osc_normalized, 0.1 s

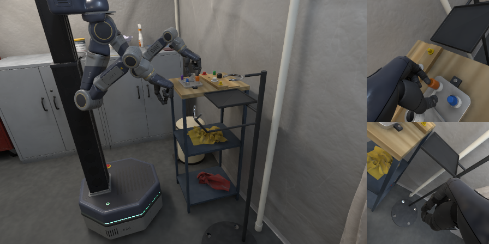R 285 -311 874, 1 0 -100, 100 0 1, 0, tips 14 38 123, 19 49 125, 6 44 68, -10 41 61, -21 40 55. L 505 -78 916, 4 -2 -100, -89 46 -4, 15, tips 15 -25 124, 15 -66 124, 6 -43 74, -10 -40 66, -21 -39 59. Base. Camera 102 -1210 1231, 25 86 -45, 95 -30 -4

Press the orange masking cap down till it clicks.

[0.000, 0.000, 0.000, 0.000, 0.000, 0.000, 1.00, 0.000, 0.000, 0.000, 0.000, 0.000, 0.000, 0.000, 0.000, 0.000, 0.000, 0.000, 0.000, 0.000, 0.000, 0.000, 0.001, -0.001, 0.045, 0.000, 0.000, 0.000, 0.64, 0.000, 0.000, 0.000, 0.000, 0.000, 0.000, 0.000, 0.000, 0.000, 0.000, 0.000, 0.000, 0.000, 0.000, 0.000, 0.000, 0.000, 0.000]
